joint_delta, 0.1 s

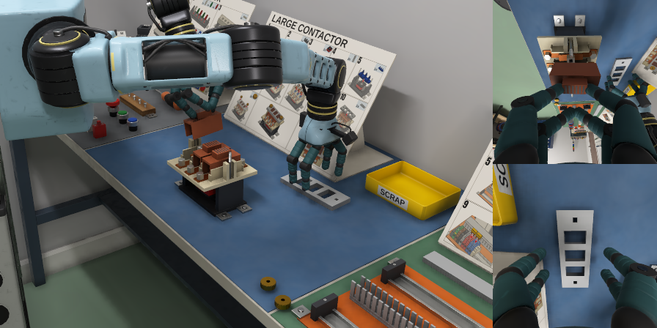R joints 97 21 -119 70 -74 68 24, 558 -131 44, 0 0 -100, -93 -36 0, 81, tips 19 -48 131, 19 49 131, -19 48 131, -19 -48 131. L joints 139 18 -122 130 -78 28 120, 339 -59 191, 19 -45 -87, 95 29 6, 28, tips 19 21 131, 19 -22 131, -19 -6 126, -19 5 126. Torso joints 718. Base. Camera 9 -1178 681, 31 83 -47, 94 -34 3

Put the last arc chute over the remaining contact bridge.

R501501500503499498502501t500500500i500500500m500500500r500500500 L500463468510428452574485t500480492i500531486m500512493r500488493 B500500500
